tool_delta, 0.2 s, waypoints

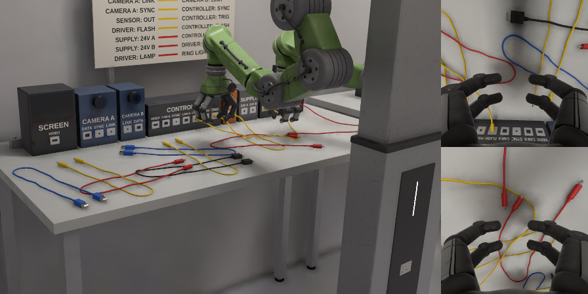R 219 489 1837, 0 100 0, 38 0 -93, 40, tips 19 -28 131, 18 28 131, -18 28 130, -18 -28 131. L -5 466 1719, 0 100 0, -81 0 -59, 40, tips 18 28 130, 18 -27 130, -18 -27 130, -18 27 130. Base. Camera 551, 1 30 95, 100 -2 0

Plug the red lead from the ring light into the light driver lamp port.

R500500500500500500499t500500500i500501500m500500500r500500500 L500500500500500500501t500500500i500500500m500500500r500500500 B499453501
